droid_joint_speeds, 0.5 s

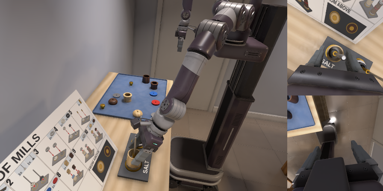R joints 7 11 45 126 -8 -2 1, 266 -211 1064, 0 0 -100, 0 -100 0, 94. L joints 61 86 9 49 58 23 87, 409 667 914, 47 17 -87, 35 -94 0, 62. Torso joints 920. Base. Camera 347 1103 1431, 9 -85 -52, -98 -16 8

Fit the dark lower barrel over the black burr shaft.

[0.00, 0.00, 0.00, 0.00, 0.00, 0.00, 0.00, 0.00, 0.06, -1.01, 0.90, 0.46, 0.81, -0.08, -0.95, 0.34, 0.000, 0.000, 0.000, 0.000]
